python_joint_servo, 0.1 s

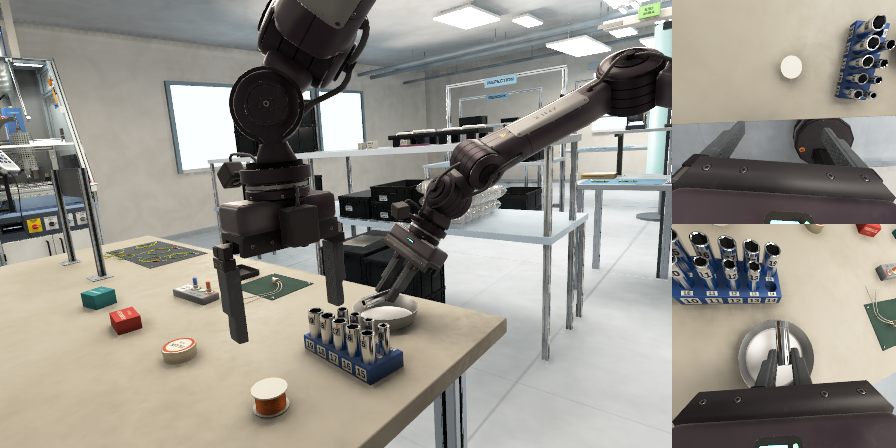R joints 106 7 -126 73 -26 12 79, 640 89 854, 34 48 -81, 94 -8 34, 19. L joints -25 134 18 99 -68 36 123, 472 398 965, 0 0 -100, 0 -100 0, 110. Torso joints 627. Camera 112 608 1133, 77 -60 -19, -62 -78 -8
right.servo_j([1.846, 0.124, -2.195, 1.280, -0.449, 0.216, 1.377])
right.gripper.move(0.019)
left.servo_j([-0.445, 2.335, 0.314, 1.722, -1.190, 0.626, 2.143])
left.gripper.move(0.110)
torso.move(0.627)

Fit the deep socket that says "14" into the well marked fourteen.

right.servo_j([1.836, 0.128, -2.206, 1.250, -0.359, 0.262, 0.976])
right.gripper.move(0.000)
left.servo_j([-0.444, 2.334, 0.313, 1.722, -1.189, 0.625, 2.143])
